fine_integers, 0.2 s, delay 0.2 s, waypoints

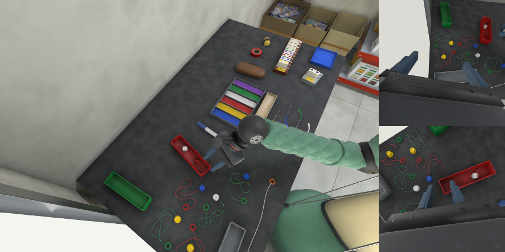R 608 -401 112, 62 6 -78, 24 -96 12, 39. L 720 -73 177, 44 -64 -63, -86 -50 -10, 110. Camera 709 -199 782, -9 -48 -87, -96 27 -5
60845,-40074,11239,29024,4145,10293,3861,72040,-7330,17688,21816,-13284,11104,11000

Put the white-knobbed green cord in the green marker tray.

60111,-38304,11115,29005,3998,10677,3861,72043,-7284,17694,21814,-13283,11114,11000
